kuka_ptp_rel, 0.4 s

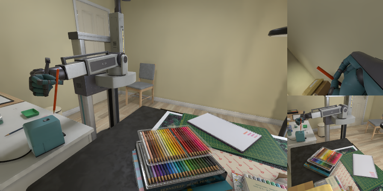R joints 87 84 109 92 -66 -17, 307 -634 297, 96 27 -11, 29 -95 14, 0, tips 18 39 104, 20 53 103, 7 32 70, -8 29 64, -17 31 57. Torso joints 606. Camera 787 -888 412, -44 84 -32, 88 47 2

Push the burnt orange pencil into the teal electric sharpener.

PTP_REL {A1 7.85, A2 -1.49, A3 -20.0, A4 6.48, A5 0.72, A6 4.21}
GRIP(0.1)
